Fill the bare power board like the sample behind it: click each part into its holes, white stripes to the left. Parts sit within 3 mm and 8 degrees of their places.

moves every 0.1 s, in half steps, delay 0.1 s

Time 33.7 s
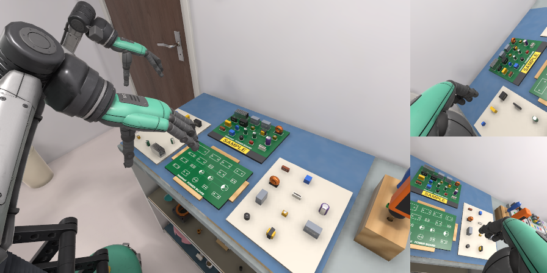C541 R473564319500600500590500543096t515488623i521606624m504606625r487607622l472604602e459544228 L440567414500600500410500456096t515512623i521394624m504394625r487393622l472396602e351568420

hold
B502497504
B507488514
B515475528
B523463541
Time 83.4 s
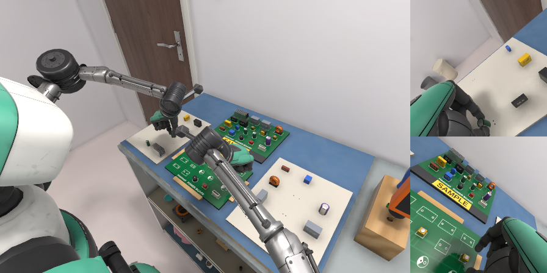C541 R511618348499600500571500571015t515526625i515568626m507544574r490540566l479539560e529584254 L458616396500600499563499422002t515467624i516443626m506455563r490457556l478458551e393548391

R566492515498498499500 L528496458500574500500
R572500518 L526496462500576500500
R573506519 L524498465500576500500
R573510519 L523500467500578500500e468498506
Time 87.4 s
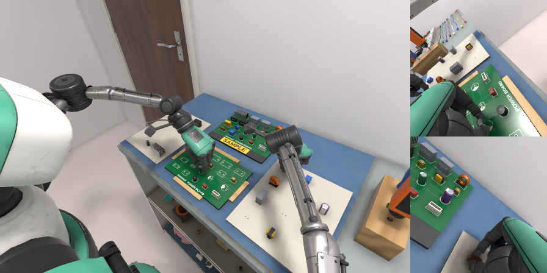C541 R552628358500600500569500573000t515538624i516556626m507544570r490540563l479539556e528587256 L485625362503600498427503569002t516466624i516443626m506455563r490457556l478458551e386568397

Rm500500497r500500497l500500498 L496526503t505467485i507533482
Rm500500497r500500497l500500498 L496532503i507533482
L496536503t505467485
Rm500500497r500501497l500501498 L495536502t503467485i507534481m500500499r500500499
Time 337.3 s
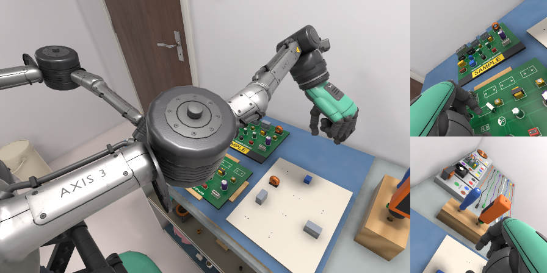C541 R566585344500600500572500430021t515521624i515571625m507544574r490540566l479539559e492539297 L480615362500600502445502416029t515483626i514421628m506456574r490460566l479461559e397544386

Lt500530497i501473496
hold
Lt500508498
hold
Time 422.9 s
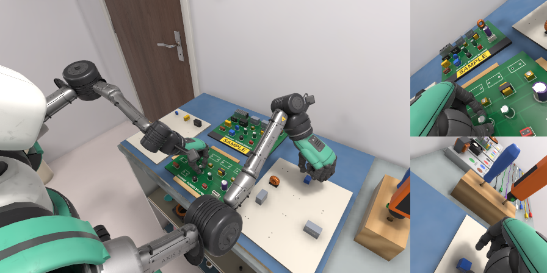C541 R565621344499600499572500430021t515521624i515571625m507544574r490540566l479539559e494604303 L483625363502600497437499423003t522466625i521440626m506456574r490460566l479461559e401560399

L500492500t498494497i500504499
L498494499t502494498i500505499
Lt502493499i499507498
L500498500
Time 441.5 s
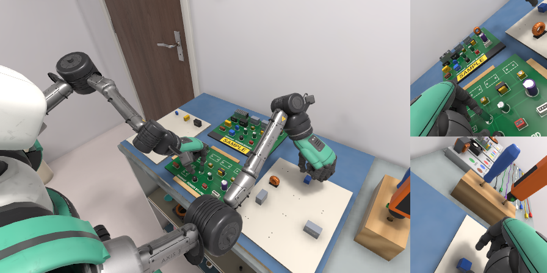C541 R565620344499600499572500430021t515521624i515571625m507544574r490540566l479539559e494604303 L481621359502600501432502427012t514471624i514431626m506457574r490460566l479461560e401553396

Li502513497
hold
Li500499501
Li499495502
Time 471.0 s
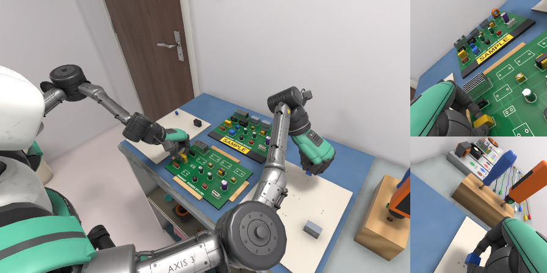C541 R564618346500600499573499432005t515532624i516558625m507545563r490543556l478542551e509585289 L468626377502600503433504426000t515464624i516444625m506455564r490457556l478458551e382565408

Lt504469485i507532482l500500499
hold
hold
L496522500t505464480i508537477
L496526500t505463479i508538476
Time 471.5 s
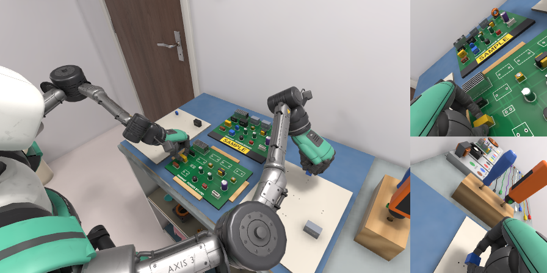C541 R564618346500600499573499432005t515532624i516558625m507545563r490543556l478542551e509585289 L468626377503600503433504426000t515463623i516444625m507455563r490457556l478458551e382565408

L496530500t505463479
L495532502
hold
hold
R501500503 L497516501499500502500t502480492i504522490
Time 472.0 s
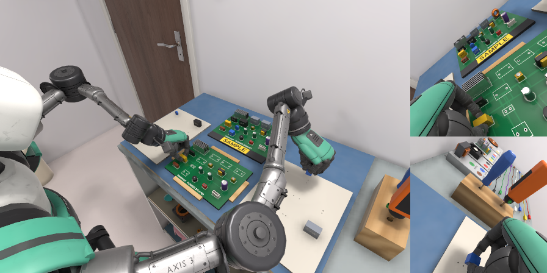C541 R564618346500600499573500432005t515532624i516558625m507545563r490543556l478542551e509585289 L468626377503600504433505426000t515463623i516443625m507455563r490457556l478458551e382565408

R496498503e504494493 L500502500t500500501i500501500
R485494504e508478484 L500500500t500501500i500499500
R469490504500496500500t502513496i502488496e513468479 L500500500t500501500i500498500
R442484509501488498500e514460467 Lt500500499i500498500
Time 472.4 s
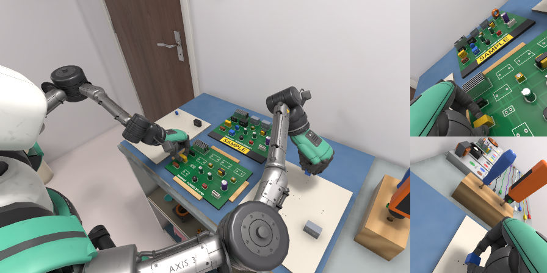C541 R562617346500600499573499432005t515532624i516558625m507545563r490543556l478542551e511582286 L468626377503600503433504426002t515466624i516442626m507455563r490457556l478458551e382565408

R415488513500478500500e513460464 L498496499t500501499i500498500
R398490516499468502500e512470463 L500480500t500508500i499492500m500501504r500501502l501501503
R388494518499458502500e510476467 L499458502t500509501r500502506e494476499
R385496519501450503500e508470470 L496430516t500506501m500501508r500501505l501502506e479466501
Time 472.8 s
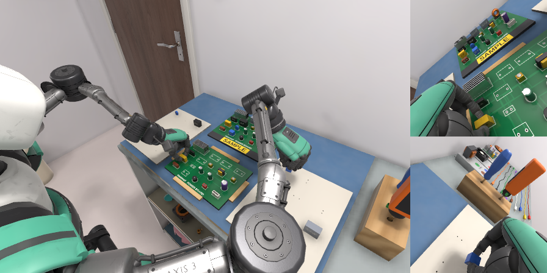C541 R545615349501600499584499446004t516532624i516558625m507545563r490543556l478542551e513575279 L468624377503600503433504426008t515470623i516437625m507456565r490458557l478459552e381563408

R387494520501446503500e505456476 L494408539m500500505r500501503l500501504e459462502
R386496517499444502500e502460483 L487424576m500500504r500500502e437478509
R385500519499442502500e500476491 L478456606497500501500m500500502r500500502l500500502e425496512
R386502521499440502500e500492496 L475490626m500500502r500500502e419512513
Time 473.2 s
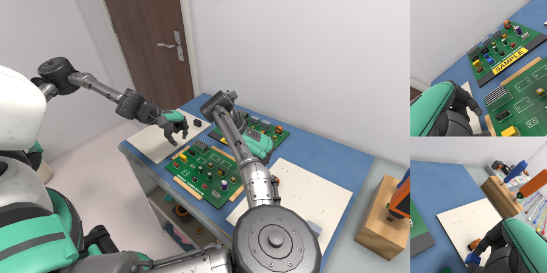C541 R521615353501600500598499481004t516532624i516558625m507545563r490543556l478542551e514568275 L466608388502600503433504426014t515474624i515432626m507456571r490459562l478460557e370558410

R386502521501438503500e499498502 L475508631497502501500m500500502r500500502l500500502e429520507
R387502520501438503500e499500506 L476522629499502502500m500500502r500500502e439524505
R388504518499438502500e499500511 L475528626m500500502e452524503
R390508519499436502500e496502516 L475534626499500502500r500500502l501500501e463524502
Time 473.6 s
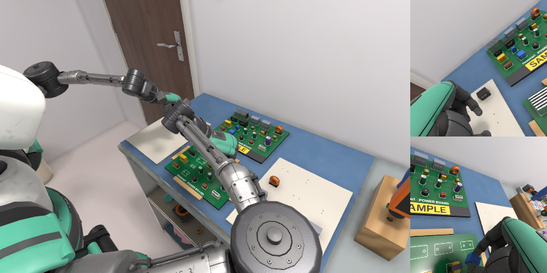C541 R498615357500600500597500525004t516532624i516558625m507545563r490543556l478542551e514568277 L460610414501600501432502426014t515474624i515432626m507457573r490459565l478460559e357563411

R392512520501438503500e496504518 L475534626r500501501e474520503
R400522517501442503500e496510521 L474536623l501501501e482518500
R413532512501450503500e496514521 L476536615500500500500
R446532509502466501500 L482528589
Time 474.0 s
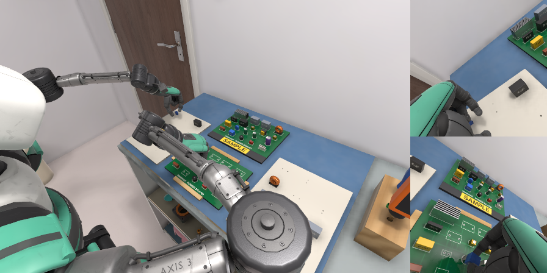C541 R476619361500600500578500563004t516532624i516558625m507545563r490543556l478542551e513569281 L455618440500600500432500426014t515474624i515432626m507457574r490460566l479461560e353567411

R476530504500484500500 L490518560
R493518501 L495506527
hold
R500500500502500501500
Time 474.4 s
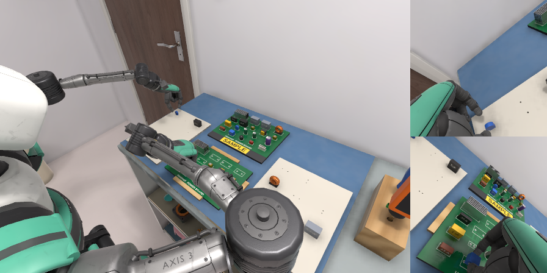C541 R471624362500600499570500571004t516532624i516558625m507545563r490543556l478542551e512571282 L453621451500600500432500426014t515474624i515432626m507457574r490460566l479461560e354568411

L501500498
hold
hold
hold
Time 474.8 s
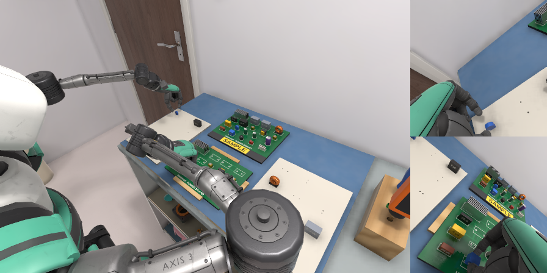C541 R471624362500600500570500571004t516532624i516558625m507545563r490543556l478542551e513571282 L453621451500600500432500426014t515474624i515432626m507457574r490460566l479461560e354568411

R501502498499498502500
R502506496
R502508496501498503500
R501506498
R500506500
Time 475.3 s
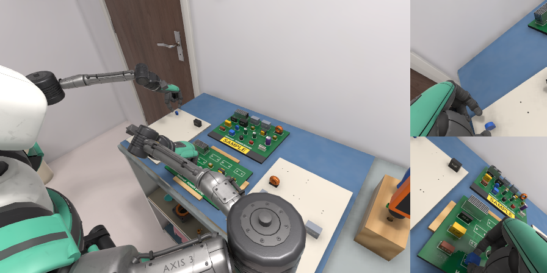C541 R471625361498600500569501572004t516532624i516558625m507545563r490543556l478542551e513572280 L453621451500600500432500426014t515474624i515432626m507457574r490460566l479461560e354568411

R498506499
R498508499
R500512500
hold
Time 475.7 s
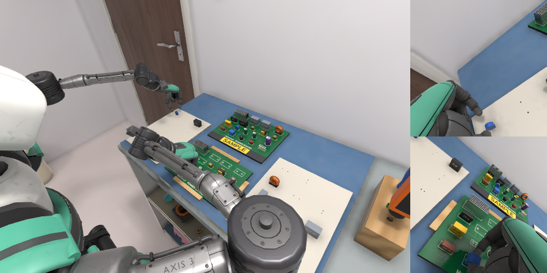C541 R471626361498600501569501572004t516533624i516558625m507545563r490543556l478542551e513573281 L453621451500600500432500426014t515474624i515432626m507457574r490460566l479461560e354568411

hold
hold
R501512498t502522492i504477491m499500501r500500501l500500501
R499518497t504535483i507465481
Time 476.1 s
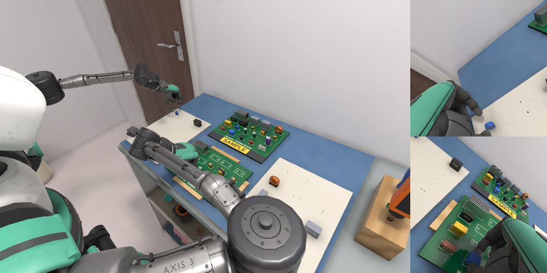C541 R471626362498600501569501572004t516533624i516558625m507545563r490543556l478542551e513573280 L453621451500600500432500426014t515474624i515432626m507457574r490460566l479461560e354568411

R499522497t505539479i508461476
R500526496t505539479r500500499
R500528496i508460475m500500499
R500530496
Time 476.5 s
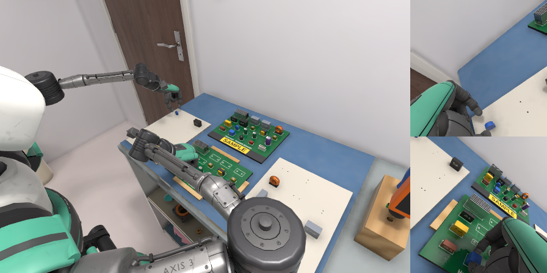C541 R471627361498600502569500572002t515535623i516559626m506545564r490543557l478542551e513574280 L453621451500600500432500426014t515474624i515432626m507457574r490460566l479461560e354568411

hold
hold
R502530496t506539478i510456471l501500499
R502534496t506541475i510454468
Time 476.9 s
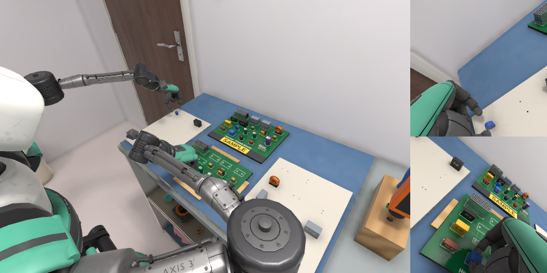C541 R471628361499600502569499572001t515536623i516559626m506545563r490543556l478542551e513574280 L453621451500600500432500426014t515474624i515432626m507457574r490460566l479461560e354568411

R503538495t507542475i511454468
R503540495
hold
hold
